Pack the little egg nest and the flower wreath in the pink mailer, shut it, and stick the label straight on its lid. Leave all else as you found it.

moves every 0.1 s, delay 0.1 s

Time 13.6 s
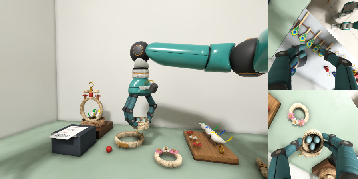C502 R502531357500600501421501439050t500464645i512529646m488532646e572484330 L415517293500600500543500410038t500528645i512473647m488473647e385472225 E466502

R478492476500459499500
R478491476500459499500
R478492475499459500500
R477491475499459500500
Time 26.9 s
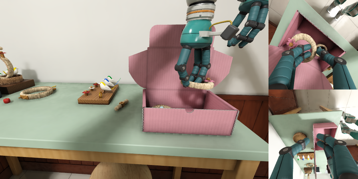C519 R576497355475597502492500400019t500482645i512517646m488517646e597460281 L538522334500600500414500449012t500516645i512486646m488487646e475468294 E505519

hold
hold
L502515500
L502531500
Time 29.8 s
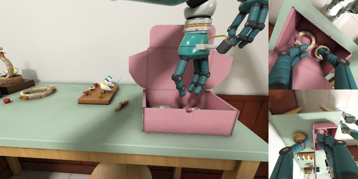C519 R576497355475597502492500400019t500482645i512517646m488517646e597460281 L537527335501600500410501457026t500522645i512479646m488479646e474472294 E505519

L473474510501536495500t500500501i500501500m500501500e464488513
L472473511502537495500t500497499i500503499m500503499e464487511
L472473511502538496500t500498500i500502500m500502500e469488508
L473474511503538496500t500497499e472490506
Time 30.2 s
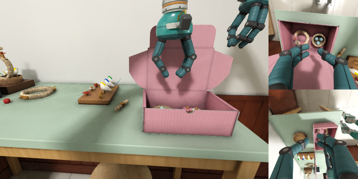C519 R576497355475597502492500400019t500482645i512517646m488517646e597460281 L525516339508600500401508511020t500519645i512482646m488482646e459467299 E505519

R500499500 L473473513504538495500t500495498i500503499m500503499e474489505
L473473514504538496500t500499500i500501500m500501500
L473475514505538496500t500497499i500502499m500502499
L473474515506538495500t500502501i500500501m500500501
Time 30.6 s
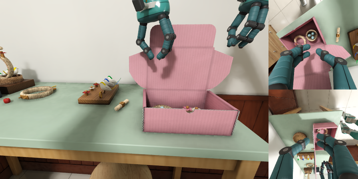C519 R575497354475597502492500400019t500482645i512517646m488517646e597460281 L514504345515599499424512564015t500516644i512484646m488484646e447462302 E505519

L473475516506537495500t500498500i500502500m500502500
L473481519507537496500t500502502i500498501m500499501
L473490522508537496500t500502501
L477501523507533496500
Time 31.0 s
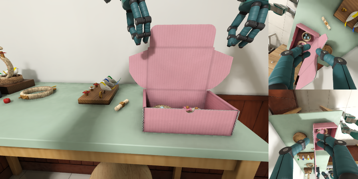C519 R576497354475597502492500400019t500482645i512517646m488517646e597460281 L502494353522598499471508595015t500516645i512484646m488485646e440459302 E505519

L483510521507528496500
L490510515505520498500m500499500
L496505507
L501500501501502500500
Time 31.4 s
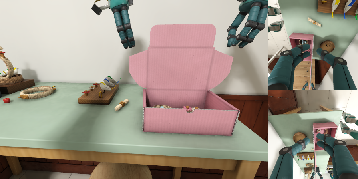C519 R576497354475597502492500400019t500482645i512517646m488517646e597460281 L495497360526597497507501600018t500518645i512483647m488484646e439460302 E505519

hold
hold
R499506500500501500500 L501506500
R497516499 L504515500500501500500
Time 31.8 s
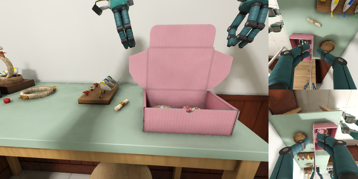C519 R575498354475597502492500400019t500482645i512517646m488517646e597460281 L496498360526597498507500600018t500518645i512483647m488483646e440460302 E505519

R496521499499501501500 L506520500
R496521500 L506520500e499508500
R495518500 L505518500
R496515500 L503515499i500501500m500501500
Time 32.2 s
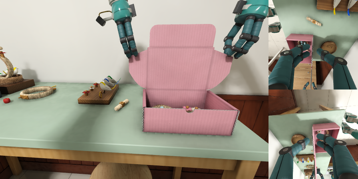C519 R574506354474597502491499400019t500482645i512517646m488517646e598464280 L498506360525597498508500600018t500518645i512483647m488483646e440464302 E505519

R497510499499510500500t500501500i500499500m500499500 L503510498499490500500t500498500
R498505497496525500500t500505499i500496499m500496499e510501493 L501505497496475500500t500495499i500504499m500504499
R499502495494534501500t500501500i500499500m500499500 L500502495494466500500t500498500i500501500m500501500
R498501494494537502500t500505499i500496499m500496499 L500500494493463499500t500495498i500505499m500505499
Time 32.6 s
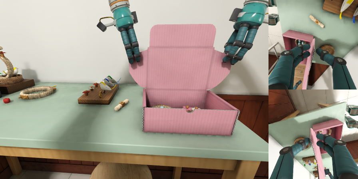C519 R572509353475597504467495406015t500484645i512515646m488516646e601467279 L499509359526597500483504599013t500515645i512485646m488485646e438467302 E505519

R498501494494537502500t500508497i500493498m500494498 L501501494493463499500t500499500i500501500m500501500
R499500495494537502500t500510496i500492497m500492497 L501500495494463499500t500495498i500504499m500504499
R497500493495537502500t500507497i500494498m500493498 L502499493495462499500t500502502i500499501m500499501e488499499
R494499490498538501500t500505498e516497486 L504500488497462499500t500502501e486498498
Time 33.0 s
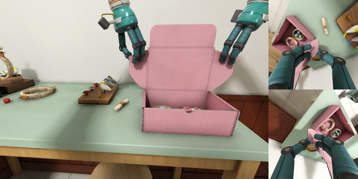C519 R572509351476597511418486444007t500487644i512508644m488515646e608468274 L499509356525597507428513569011t500515645i512488646m488485647e431468302 E505519

R491499488500539500500i500499500e517496484 L507500486500462499500i500498501
R489500488501539501500e513497488 L509501486501461499500m500501500
R487501489503538501500t500505499i500501501m500493498 L511501487502461499500m500502499
R486500489505538501500t500504499m500495498 L513501487504461498500t500497500m500503499
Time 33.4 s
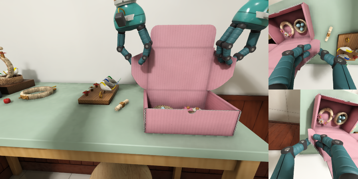C519 R567509346486596524401487498007t500487644i512508644m488514646e614467268 L503509351517596522403514519016t500518646i512486647m488484647e428467301 E505519

R485502489507538502500t500503499i500502501m500495499 L514503487506462497500t500497499
R485503489509539503500t500501500i500503501m500497499 L513504487508462496500i500501500
R485505489511539505500t500505498i500499500m500494498 L513505487510461494500t500498499i500505500m500502499
R485506489513537506500t500504499i500499500 L513506488512462492500
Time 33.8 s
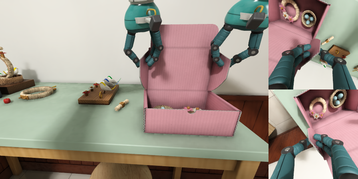C519 R561511341501591541416479550008t500487644i512510645m488514646e615468267 L508511345505591540409521465015t500518646i512487647m488483647e433469302 E505519

R489507489513522502500i500499500 L509507488513478496500i500505500
R495508488512498494500t500504499i500499500m500492498 L503508487513501504500i500506500m500502500e501499500
R498510487513484488500t500505498i500498499m500491497 L500510486515516510500i500506500
R499513485514480485500t500506498 L499513485517520513500t500495499i500502499m500503499
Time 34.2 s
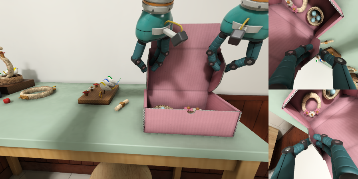C519 R558513337510583556420473554005t500489644i512508645m488513646e616470266 L510513341499582557413528459012t500518646i512493647m488484647e436470302 E505519

R500517484516481483500t500506498i500497499m500492497e513506484 L498516484518518514500t500491497i500503498m500506498
R500519484519484483500t500506497 L498518484521516514500t500488495i500505496m500508496
R500522484521487484500t500506498i500496499m500492497 L498521485523514513500t500489495i500505497m500507497
R500525485522489485500 L498524486524511511500t500491496i500506498m500507498
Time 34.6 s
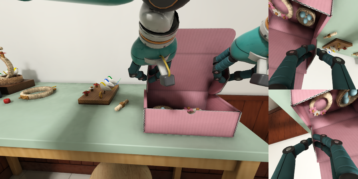C519 R559521330511558581403487522000t500491643i512507644m488509645e623476258 L509522334503558582401513495000t500511644i512497645m488490644e435472302 E505519

R501526487522491487500m500494498 L497524488524508509500t500494498i500504499m500504500
R501525490521493489500i500495498 L497523490522506508500t500496499m500501500e519518498
R501522493519496492500t500507497 L497521494520504505500t500495498i500507497m500501500e519518497
R501521496517498495500i500494498 L498519496518502502500t500493497i500508496m500501499e517521496
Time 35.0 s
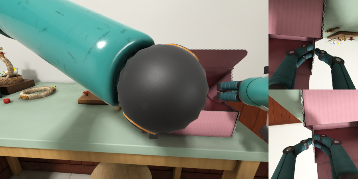C519 R559529326508531595400497510000t500491644i512507644m488508645e624487253 L508530330507531595400502507000t500511644i512495646m488492645e440479301 E505519

R501516498513499497500 L499515497513501501500m500503499
R501509499507500498500 L499508499506500501500t500492497i500509496m500504499
R501501501499500499500 L499499501498500501500
R502494503491500499500i500493497 L499493502491500503500
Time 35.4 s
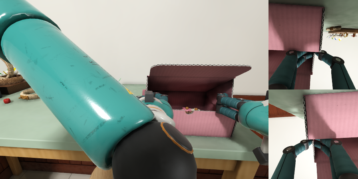C519 R559534325508516598400500508000t500491644i512507645m488508645e622497250 L508534329508516598400501508000t500510644i512495646m488493644e446485300 E505519

R503485505485500500500 L499485504486500503500i500510496
R503479507481501501500t500506498e505461509 L500478506482500502500
R502482506484501501500t500503499i500496498m500498499e503465508 L499481506484500502500t500497499i500505498m500502499
R501489504490500500500t500499500i500499500m500501500 L499488504490500501500t500501500i500500499m500500499
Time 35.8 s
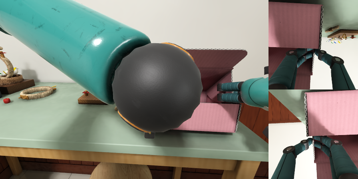C519 R559527327507538592400501507000t500491644i512507645m488508645e624486253 L508528331508537592400499509000t500510644i512494646m488493645e440477302 E505519

R502495502495500500500t500498500i500501500m500501500 L500495502495500500500t500502500i500499500m500498500
Rt500497500i500502500m500502500 Lt500503500i500497500m500497500
Rt500496500i500504500m500504500 Lt500504500i500497500m500496500
L500499500t500505500i500491500m500494501
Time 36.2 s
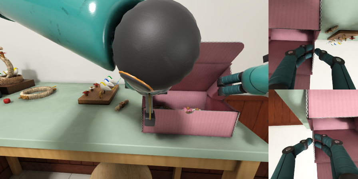C519 R559526327507544590400501507003t500489644i512509645m488510645e625480253 L508526331508544590400499509004t500512644i512492646m488491645e437473302 E505519

Rt500497500i500504500m500503500 Lm500494501
Rt500497501i500504501m500503501 Lt500503501m500495502
Rt500497501i500504501m500503501
R499501501t500497501m500503501 Lm500498501
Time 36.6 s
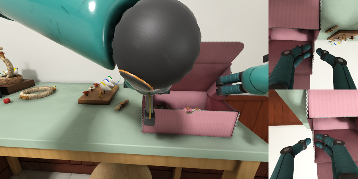C519 R559526327507544590400501507011t500485644i512514646m488514646e625480253 L508526331508544590400499509015t500517645i512484646m488485646e437473302 E505519

Ri500502501
Ri500502500
Rt500499500m500501500
Ri500501500
R500500499 L500500499
R500498496 L499498496
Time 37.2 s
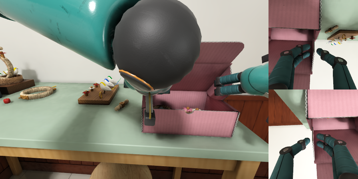C519 R559526327507544590400501507017t500482645i512517646m488516646e625480254 L508526331508544590400499509017t500518645i512484646m488484647e437473302 E505519

R500495492 L499496492
R499493486500498500500 L499493486
R500492483499495502500t500494500i500505500m500506500 L500491482500501502500e506493501
R508490485497492511500t500486500i500514500m500515500 L505488482501505507500
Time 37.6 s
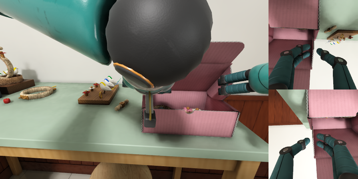C519 R559523323504544590400501504017t500482645i512517647m488516646e626479252 L507524326508544590400499509017t500518645i512484646m488484647e438473302 E505519

R516489488494489519500t500478500i500522500m500522500 L511485482501509513500
R522488491490495527500t500478500i500523500m500523500 L518481483501514519500
R525489496485505533500 L524478485502519526500
R524489505483514536500t500492500i500508500 L526476487503521529500
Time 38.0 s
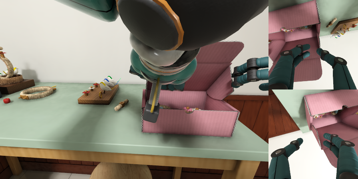C519 R566519318482551584405469499062t500460645i512539647m488539647e634463233 L513516319513544589407475526017t500518645i512484646m488484647e444464302 E505519

R521488514482519536500m500503500 L526474487504522529500e522456491
R514490521481520535500 L526473488505523529500
R506493526480520534500 L526473489506523529500
R501496528479518532500 L526474494506522528500
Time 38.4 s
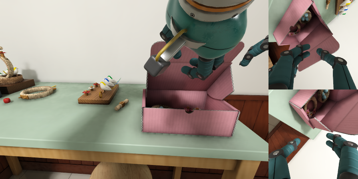C519 R573514325473561574439429536071t500455645i512543647m488544646e635454225 L525504313522546586440437549017t500518645i512484646m488484647e453446298 E505519

R499498528479516531500 L527476500507521527500
R499498528478515530500 L528478504508521526500
R499497528476515529500 L528479507508522526500
R498497529474515528500 L521484507506517520500
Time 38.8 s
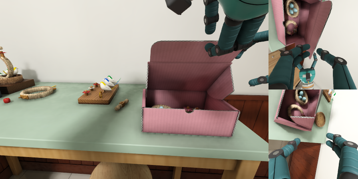C519 R573512339457569558492433574071t500455645i512543647m488544646e632459239 L539493314532547582495414551017t500518645i512484646m488484647e459428290 E505519

R495499529472516527500 L510492504503508509500
R491500528471516525500
R489503526470516523500
R485506523468517521500
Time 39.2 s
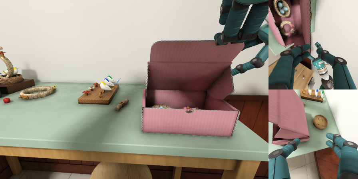C519 R570512349443571541527469591071t500455645i512543647m488544646e627464251 L542491314533548581505413549017t500518645i512484646m488484647e460426288 E505519

R481508519467517519500
R479510514466516516500
R477512510465516514500
R476513506465515512500
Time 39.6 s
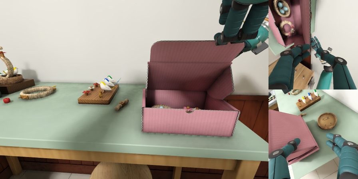C519 R559517356429569517551534579071t500455645i512543647m488544646e610472272 L542491314533548581505413549017t500518645i512484646m488484647e460426288 E505519

R476514504464515510500
R481511502471512507500
R491505501486505503500
hold
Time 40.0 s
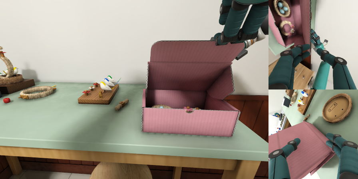C519 R551521357423564501556566550071t500455645i512543647m488544646e598476280 L542491314533548581505413549017t500518645i512484646m488484647e460426288 E505519

hold
hold
hold
hold
L499500501
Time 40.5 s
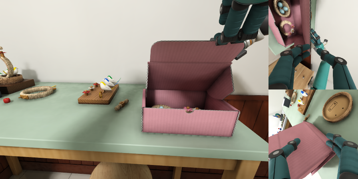C519 R551521357423564501556566550071t500455645i512543647m488544646e597476281 L542491314533548581505413549017t500518645i512484646m488484647e460426289 E505519

hold
hold
hold
R492501497t500492500i500509500m500508500 L498505502502500500500
R485503494499501500500t500486500i500515500m500514500 L497509505503499499500t500496500i500503500m500504500
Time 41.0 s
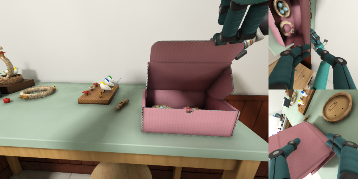C519 R551521357424564501556566550071t500455645i512543647m488544646e597476281 L541491315533548581505413549017t500518645i512484646m488484647e460426289 E505519

R484507496e502500498 L498512509t500495500i500504500m500505500
R486509499e497501502 L500513512501500500500t500495500m500505500
R487510500 L500513512t500495500i500504500m500505500
R488512500 L500512510t500495500i500504500m500505500
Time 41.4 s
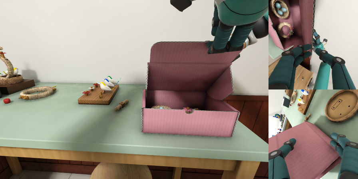C519 R545524355424564501557566549098t500442645i512557647m488557647e598477280 L541496318533545583504412546009t500513645i512487646m488488647e460430290 E505519

R489508500 L501507507t500495500i500504500m500505500
R491508500 L501504504t500495500i500504500m500505500
R493507500 Lt500497498i500502499m500502499
R495505500 L500502501501500500500t500489494i500507497m500507496
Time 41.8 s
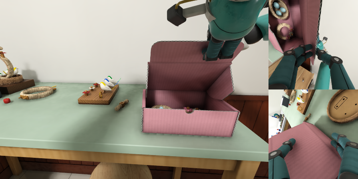C519 R540528355424564501557566549099t500441645i512558647m488557647e596479281 L541499322533545583504411546002t500510646i512490647m488492647e460433292 E505519

R497502500499500501500 L499503500510499500500t500483490i500511494m500512493e514503497
R499500499 L499505500520499499500t500481490i500512494m500513494
R500500498499501501500 L500507497525500498500i500512495
R501499499 L500509494526500498500
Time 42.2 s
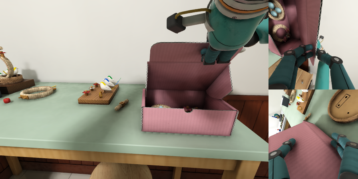C519 R538529355423564500556567548099t500441645i512558647m488557647e596480281 L541500322533532589503406533000t500509645i512491645m488494645e466435291 E505519

R500500499 L500511494526500498500m500512495
R500500498 L500512495525500498500
L500513496525500498500
R500500499 L500513497524500498500
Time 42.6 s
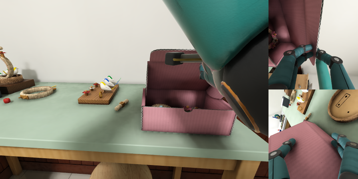C519 R538529354423563501556568548100t500441645i512558647m488559646e597480281 L540504319534496594500400495000t500509645i512491646m488494646e480448288 E505519

L500514497516500499500
L500515497e511518494
Rm500498501 L500516499498500500500
L500517503493500501500
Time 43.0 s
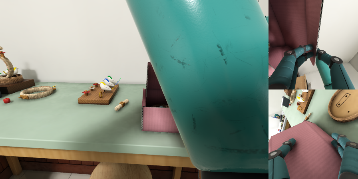C519 R539529354423563501556568548100t500441645i512558647m488560646e597480281 L541509317534473590498404472000t500509645i512492645m488494645e489460285 E505519

L500517507491499501500
Rm500496501 L500516509490499501500
Rm500495501 L500515510490500501500
Rm500495501 L500514511491500501500t500487494i500507497m500510496
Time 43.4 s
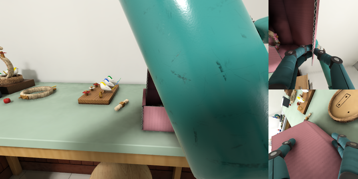C519 R539529354423563501556568548101t500441645i512558647m488560646e597480281 L541516319534483593498402483000t500508644i512493645m488493646e487462286 E505519

Rm500495501 L500512511494500501500t500496499i500503499m500505498
Rm500494501 L500511511t500502501i500500499m500502499
L500510510496499501500t500503501i500499499m500502498
R499501499499500500500m500493501 L500509508492499501500t500503500i500498499m500501498
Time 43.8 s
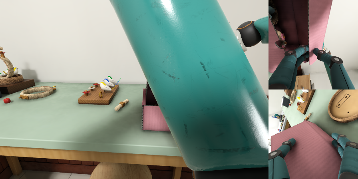C519 R539529354423563501556567548101t500441645i512558647m488560647e597480281 L541520322535489593499401489002t500509644i512491646m488489648e485464288 E505519

R499501498500499499500 L499508505484500501500t500502499i500497499m500499498
R499501497501498498500m500492500 L499507500475500502500t500509499i500487500m500490498
R499502496501497498500 L499505497471500503500t500509499i500486500m500487498e475471511
R499501497501497497500 L499504494471500502500t500509499m500490499e474471509
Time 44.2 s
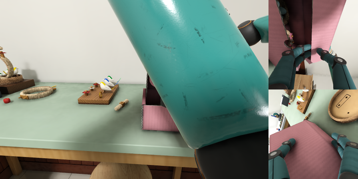C519 R538529354424565501556566550100t500441645i512558647m488559647e597479281 L541524323534510594501400510016t500519646i512486646m488486647e480459291 E505519

R499502496502496496500m500494501 L499504493471500502500t500506499i500496500m500496500
R499502496503495496500 L499504493471500502500
R499504496503495496500 L499504493473500502500t500502500i500502500
R499503496503496496500 L500502494477500501500t500500501
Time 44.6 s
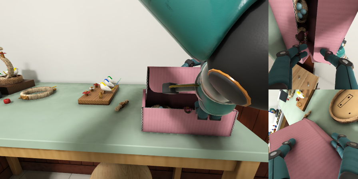C519 R538530353427568499556561556099t500441645i512558647m488557646e597479281 L540527320533548582504413549034t500528644i512476646m488476646e469450294 E505519

Rm500496501 L500501497486501501500
R499502498500498499500 L500500499t500499502
Rm500497501
Rt500499501
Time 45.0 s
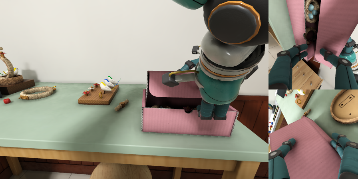C519 R538530352429571499556557560099t500441645i512558647m488556647e597478281 L540528318532564570506425566032t500526645i512477646m488477646e464447295 E505519

L501500500t500500501
R500502498501498498500m500498501 L501504498498500499500
R499503497502496496500 L500508497497501498500
R499503497502495494500m500499500 L500510496496502498500
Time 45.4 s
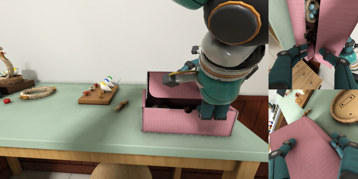C519 R538530352430571498556556561099t500441646i512558647m488556647e596477281 L540529318532564570506425566030t500524645i512477646m488477646e464447295 E505519

R498504497502494494500 L499511495497502498500t500502501
R498504496503494493500t500500499 L499511495498503498500
R499504496503495493500m500500499 L499510495499504497500t500496500i500503500m500503500
R499504496502494492500 L497506493499505498500t500495500i500504500m500504500
